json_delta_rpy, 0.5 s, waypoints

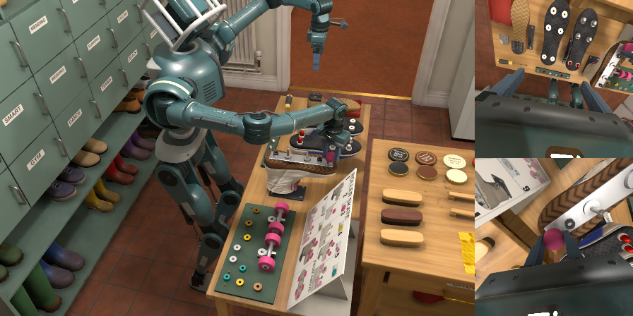R 570 -70 212, 0 0 -100, -91 42 0, 37. L 473 223 434, 0 0 -100, 0 -100 0, 110. Base. Camera 624 -1265 1257, -24 71 -66, 96 27 -7

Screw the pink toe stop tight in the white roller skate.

{"right": {"rotation": {"roll": 0.0, "pitch": 0.0, "yaw": 19.0}, "grip": 0.47}, "left": {"position": {"x": -0.1, "y": -0.1, "z": 0.1}}, "base": {"forward": -0.3, "left": -0.1, "turn_left": 0.0}}
